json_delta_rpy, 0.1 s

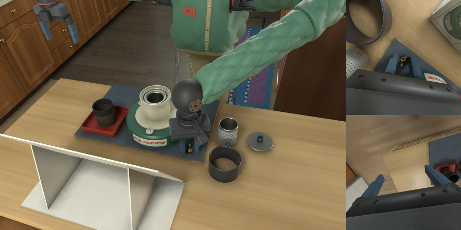R 652 -387 225, 0 0 -100, 0 100 0, 110. L 868 171 28, 0 0 -100, 45 -89 0, 30. Camera 1367 336 663, -67 -29 -68, -34 94 -6

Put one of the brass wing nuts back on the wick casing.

{"left": {"position": {"x": 0.2, "y": -0.2, "z": -0.5}, "grip": 0.00}}
